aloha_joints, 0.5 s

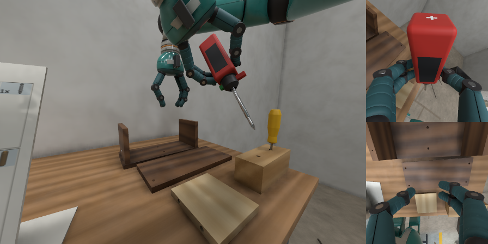R joints 132 74 -96 93 112 -88 135, 531 -252 219, 0 0 -100, -1 -100 0, 44, tips 0 -31 145, 12 30 146, -12 30 146. L joints 131 31 -77 105 -88 35 -30, 346 -270 284, -1 -80 -60, -78 -37 50, 35, tips 0 27 145, 12 -26 146, -12 -25 146. Torso joints 402. Base. Camera 173 -53 210, 82 -56 -14, -57 -82 0
[2.290, 0.536, -1.346, 1.829, -1.532, 0.605, -0.532, 0.28, 0.000, 0.027, 0.145, 0.012, -0.026, 0.146, -0.012, -0.025, 0.146, 2.298, 1.295, -1.682, 1.628, 1.951, -1.534, 2.351, 0.35, 0.000, -0.031, 0.145, 0.012, 0.030, 0.146, -0.012, 0.030, 0.146, 0.402, 0.000, 0.000, 0.000]

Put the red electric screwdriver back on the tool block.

[2.294, 0.537, -1.346, 1.833, -1.536, 0.605, -0.525, 0.16, 0.000, -0.009, 0.128, 0.012, 0.004, 0.134, -0.012, 0.005, 0.134, 2.300, 1.299, -1.682, 1.635, 1.951, -1.533, 2.354, 0.35, 0.000, -0.031, 0.145, 0.012, 0.030, 0.146, -0.012, 0.030, 0.146, 0.402, -0.032, -0.009, 0.000]
